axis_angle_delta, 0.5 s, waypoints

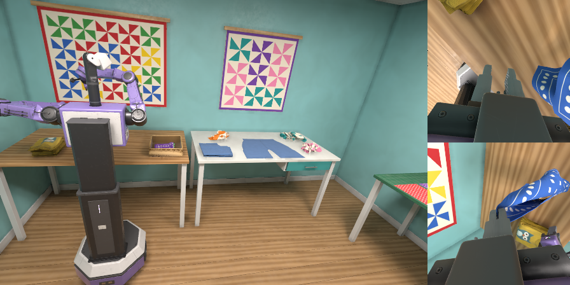R 486 144 518, 63 3 -78, -73 -31 -61, 2. L 399 313 212, 16 2 -99, 66 -75 9, 24. Base. Camera -1328 -384 881, 89 -25 -39, -23 -97 9

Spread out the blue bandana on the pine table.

right position: 0.0 0.2 0.0; rotation: 0.48 -0.39 -0.78 0.1; gripper: 0.0
left position: 0.0 0.3 0.0; rotation: 0.60 -0.02 0.80 0.9
base: 0.0 0.0 0.0
